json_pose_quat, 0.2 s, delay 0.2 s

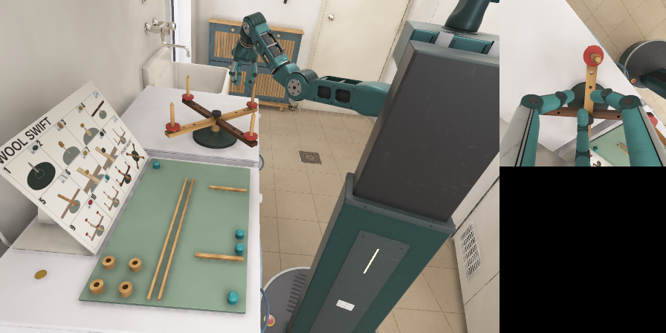R 368 569 209, 3 4 -100, -82 -56 -5, 29, tips 0 -24 151, 19 11 151, -19 11 151. Base. Camera -725 216 621, 79 19 -58, 31 -94 12
{"arm": {"position": [0.368, 0.569, 0.209], "rotation": [0.027, -0.884, 0.466, -0.005], "gripper": 0.029, "thumb": [0.000, -0.024, 0.151], "index": [0.019, 0.011, 0.151], "middle": [-0.019, 0.011, 0.151]}, "base": [0.000, 0.000, 0.000]}

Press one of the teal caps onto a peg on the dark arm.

{"arm": {"position": [0.367, 0.569, 0.209], "rotation": [0.028, -0.886, 0.462, -0.005], "gripper": 0.033, "thumb": [0.000, -0.025, 0.152], "index": [0.021, 0.012, 0.152], "middle": [-0.022, 0.013, 0.152]}, "base": [0.032, 0.002, 0.104]}
